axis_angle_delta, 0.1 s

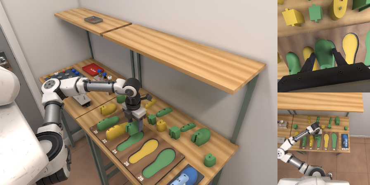R 637 39 69, 1 1 -100, 7 -100 -1, 57. Base. Camera 228 -512 765, 51 63 -59, 75 -66 -6

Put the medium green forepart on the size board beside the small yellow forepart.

position: -1.5 -1.8 -2.4; rotation: -0.81 0.58 0.06 0.5; gripper: 5.0
